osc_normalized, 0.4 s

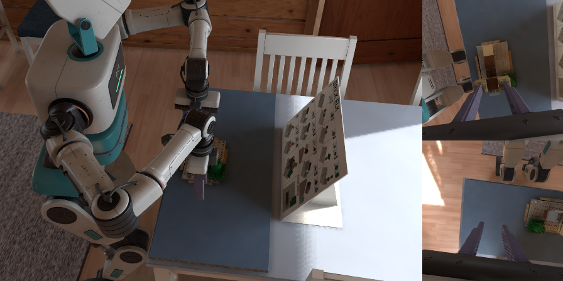R 394 -244 189, 0 -1 -100, 11 99 0, 45. L 375 -20 178, 0 0 -100, 99 -11 0, 55. Base. Camera 438 -1028 1224, -1 68 -73, 100 3 1

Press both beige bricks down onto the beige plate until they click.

[0.000, 0.000, 0.000, 0.000, 0.000, 0.000, 0.29, 0.000, 0.000, -0.015, 0.000, 0.000, 0.000, 0.15, 0.000, 0.000, 0.000]
